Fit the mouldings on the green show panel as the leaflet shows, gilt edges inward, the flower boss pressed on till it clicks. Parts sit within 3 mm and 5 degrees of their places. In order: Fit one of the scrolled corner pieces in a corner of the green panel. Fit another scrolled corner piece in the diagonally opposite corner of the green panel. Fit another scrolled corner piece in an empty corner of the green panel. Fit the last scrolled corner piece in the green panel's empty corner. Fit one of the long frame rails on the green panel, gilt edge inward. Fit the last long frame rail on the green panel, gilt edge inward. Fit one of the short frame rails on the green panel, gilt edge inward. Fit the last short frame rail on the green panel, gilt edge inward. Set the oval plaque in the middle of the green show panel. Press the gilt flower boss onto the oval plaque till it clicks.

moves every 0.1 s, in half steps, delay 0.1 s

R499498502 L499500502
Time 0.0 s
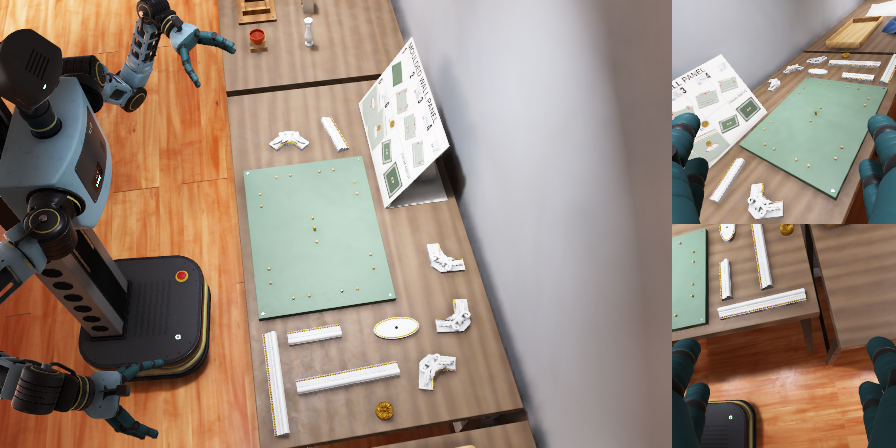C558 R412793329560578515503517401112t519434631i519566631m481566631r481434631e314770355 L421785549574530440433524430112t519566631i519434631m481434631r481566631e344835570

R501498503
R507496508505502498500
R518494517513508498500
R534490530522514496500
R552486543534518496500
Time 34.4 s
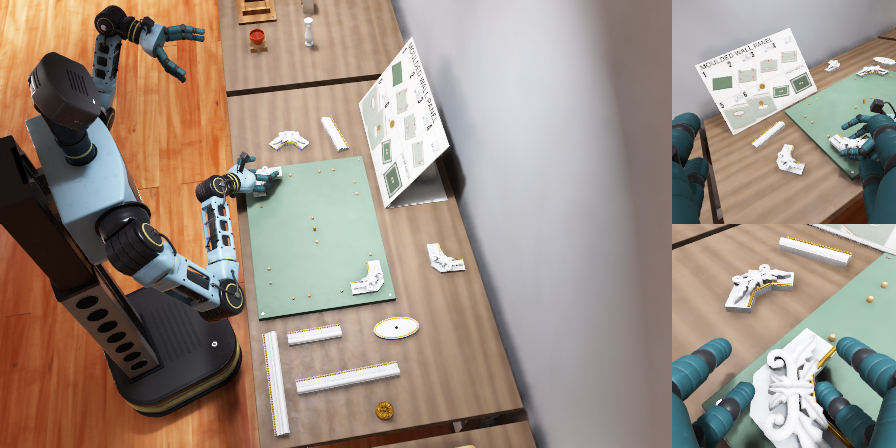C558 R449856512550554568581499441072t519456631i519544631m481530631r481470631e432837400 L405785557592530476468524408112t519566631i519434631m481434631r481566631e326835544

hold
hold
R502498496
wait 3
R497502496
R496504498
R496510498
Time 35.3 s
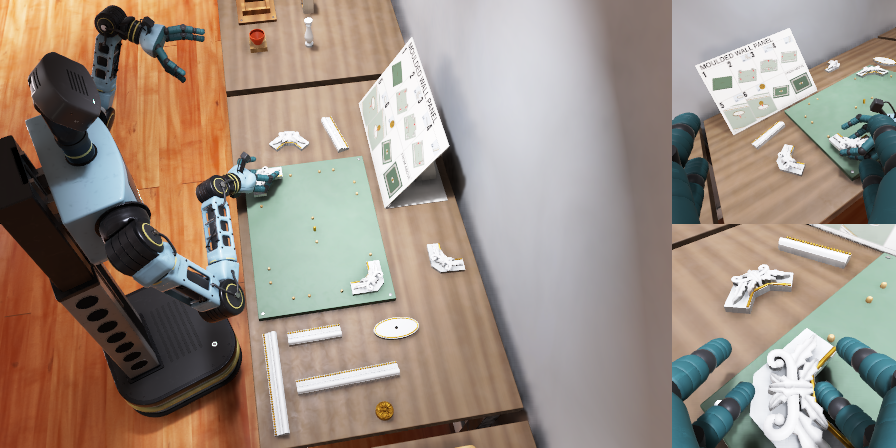C558 R449856512550554568581499441072t519456631i519544631m481530631r481470631e432837400 L405785557592530476468524408112t519566631i519434631m481434631r481566631e326835544

R498512499
R499514497
R499512497e503498499
R499512497
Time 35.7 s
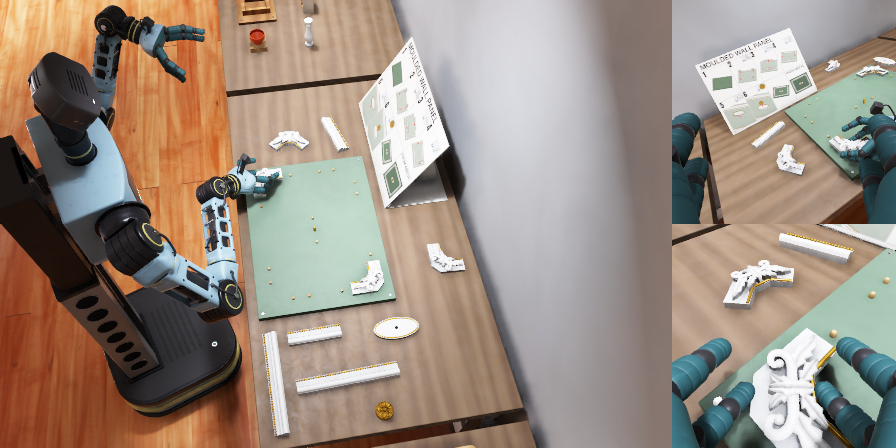C558 R449858512550554568581500441072t519456631i519544631m481530631r481470631e432837399 L405785557592530476468524408112t519566631i519434631m481434631r481566631e326835544

R499510497
hold
hold
R499500497
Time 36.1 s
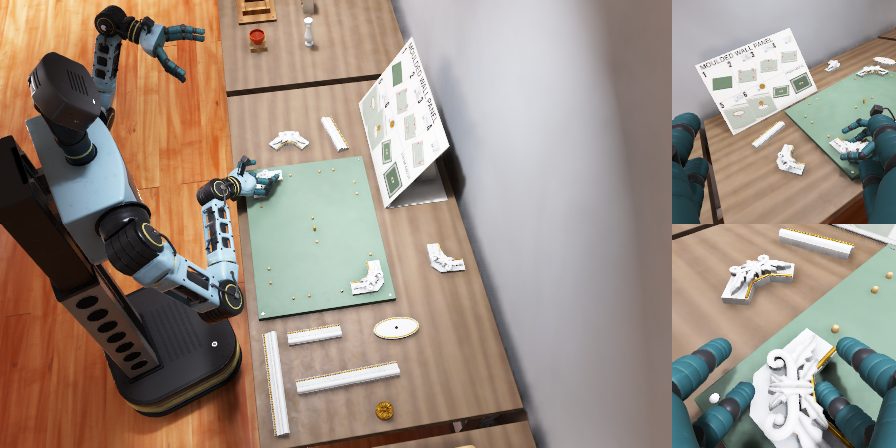C558 R449860512550554568581499441072t519456631i519544631m481530631r481470631e432837399 L404785557592530476468524408112t519566631i519434631m481434631r481566631e326835544

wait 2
Rm500498500r500502500 L506506497499498502500t500488500i500512500m500512500r500488500
Rm500501500r500501500 L516516495
Rt500498500i500502500m500502500r500498500 L534534496497494505500t500489500i500511500m500511500r500489500
Rt500495500i500505500m500503500r500496500 L552552496498490508500t500489499i500511499m500511499r500489499
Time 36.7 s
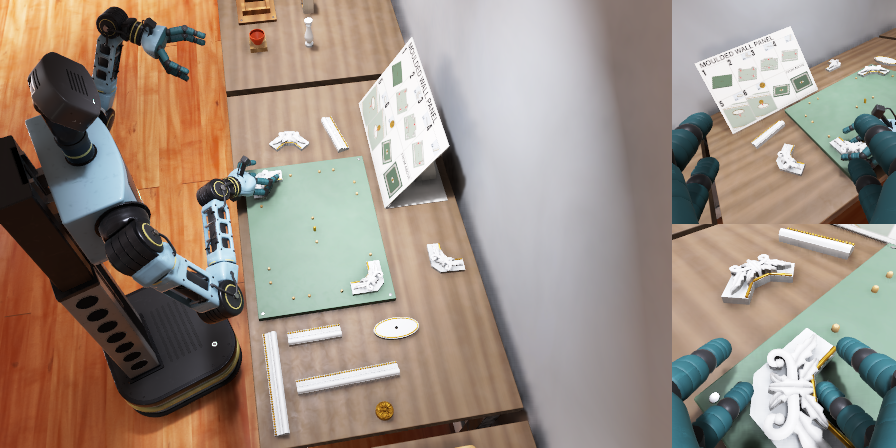C558 R448860512550554568581499441073t519456631i519544631m481532631r481468632e432837399 L407787557592531477469523408093t519554631i519445631m481445631r481555631e326835543

R501492498t500498500i500502500m500503500 L571572495496486512500t500489500i500511500m500511500r500489500
R499482497t500502500i500499500 L582586494495484513500t500489500i500511500m500511500r500489500
R499468497m500511500r500489500 L590594494492482514500t500496500i500506500m500506500r500494500
R499458497t500502500 L594596494492482514500t500484499i500524498m500524498r500476498e519516478
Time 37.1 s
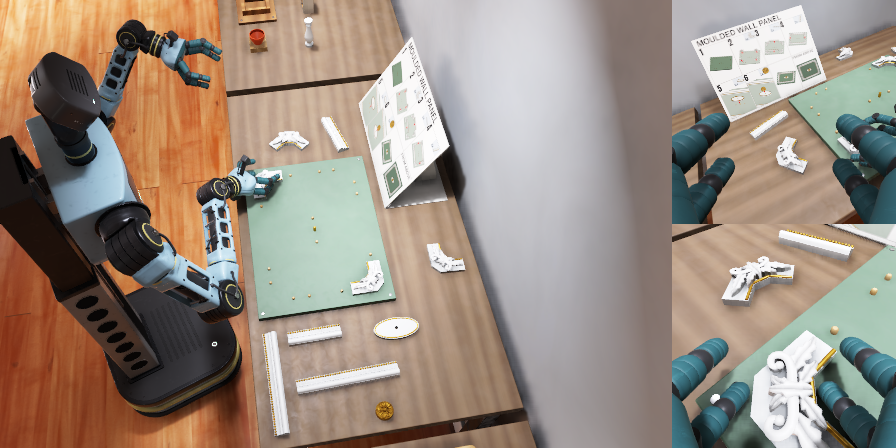C558 R449858512550554568581500441075t519455631i519546631m481536631r481464632e432837399 L420800557592536483475518405070t519542631i519456631m481456631r481544631e326837540

R497446496 L594598494492480514500t500497500i500504500m500504500r500496500e528516481
R497438494i500499500 L596598495492480514500t500483498i500524496m500524496r500476496e537516481
R495428488 L596598495492480514500t500505500i500493500m500493500r500507500e542514481
R492424485 L596598495492482514500e549514481
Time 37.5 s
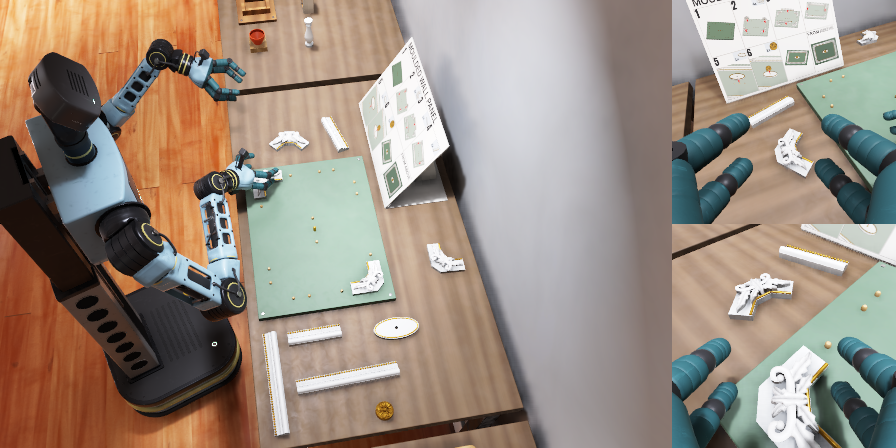C558 R448848511550554568581500441073t519455631i519545631m481544631r481456632e434835401 L436817557590543491484512402041t519530630i519473630m481473630r481527630e331840537

R490426481 L594598494492482514500e557514478
R489434478 L594600494492482514500e562512474
R492448482 L596600495491480513500e567510472
R494464486 L594598494491480513500i500499500m500499500r500501500e570506472
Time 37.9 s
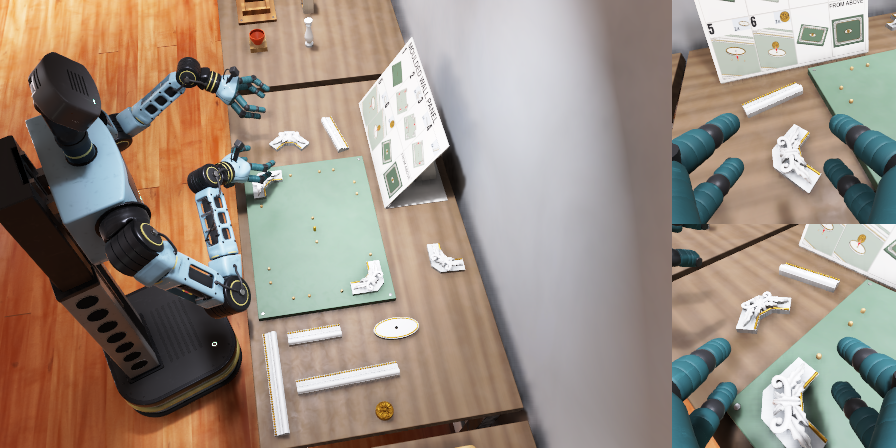C558 R447837509550554568581500441073t519455631i519545631m481544631r481456632e437834401 L452833557587550497493506400062t519539631i519461631m481461631r481539631e341842533

R496480491 L587590494492482511500e568504475
L575578495493484510500e562500477
L556558496494488506500e548498483
L539540496497492505500e534498487
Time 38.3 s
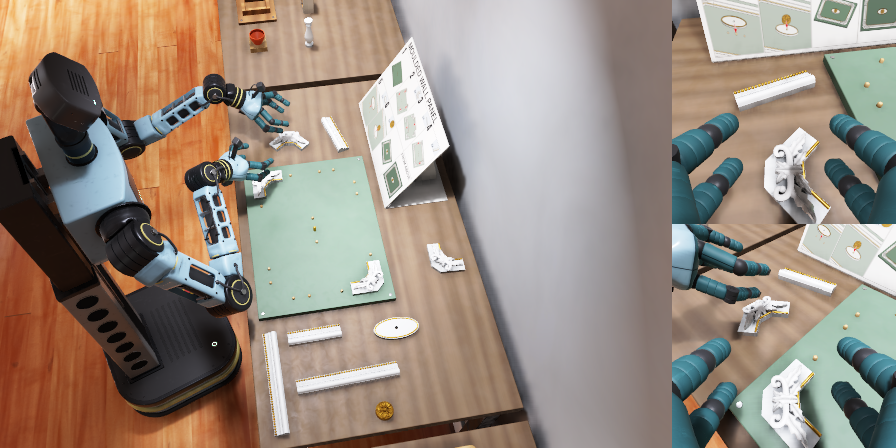C558 R447835508550554568581500441073t519455631i519545631m481544631r481456632e437834402 L465847556584555502502501400062t519539631i519461631m481461631r481539631e351842530

hold
L508508498499498502500
hold
hold
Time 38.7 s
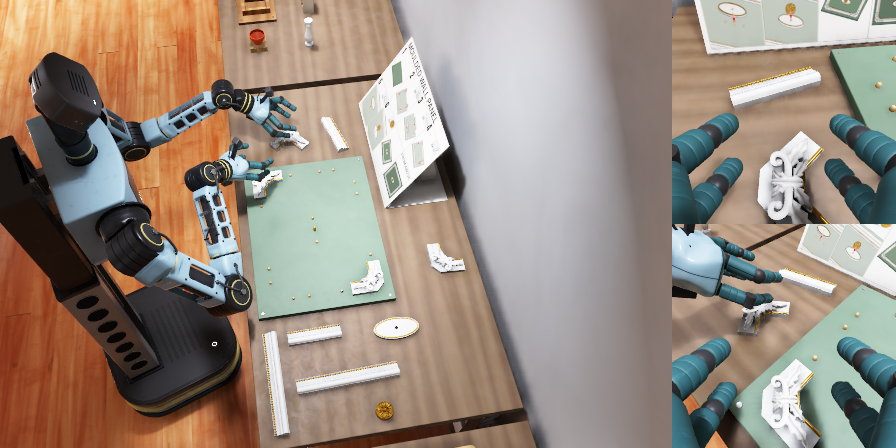C558 R446835508550554568581499441073t519455631i519545631m481544631r481456632e437834402 L467850556583556503504500400062t519539631i519461631m481461631r481539631e353842529

hold
L498508499
L497520501
L497532501
L499540502
